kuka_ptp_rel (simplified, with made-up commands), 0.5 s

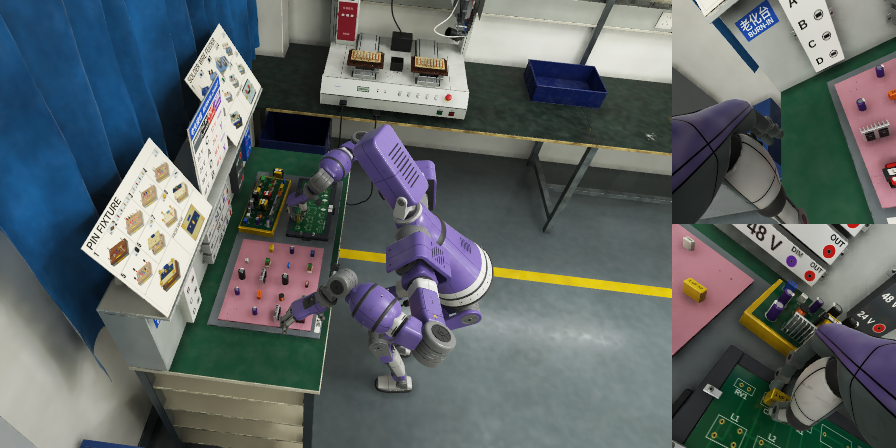R joints 115 58 -81 125 55 -83 70, 508 -186 51, -8 -1 -100, 100 -6 -7, 9, tips 15 32 124, 24 56 126, 7 56 125, -10 43 56. L joints 77 104 -22 129 -96 74 -131, 420 380 197, 0 0 -100, -97 -26 0, 96, tips 15 12 123, 21 -106 124, 4 -106 125, -13 -107 122. Torso joints 299. Base. Camera 339 1155 1480, 1 -68 -73, -100 -7 6

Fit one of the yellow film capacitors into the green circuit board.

R: PTP_REL {A1 -0.24, A2 0.00, A3 -0.11, A4 0.11, A5 -0.32, A6 0.11, A7 0.19}
R: GRIP(13.4)
R: SET_thumb({thumb_x -1.0, thumb_y -14.3, thumb_z 3.4})
R: SET_index({index_x 1.5, index_y 9.4, index_z 2.5})
R: SET_middle({middle_x 0.8, middle_y 9.1, middle_z 2.9})
L: PTP_REL {A1 0.06, A2 0.07, A3 -0.05, A4 0.04, A5 0.04, A6 -0.05, A7 0.01}
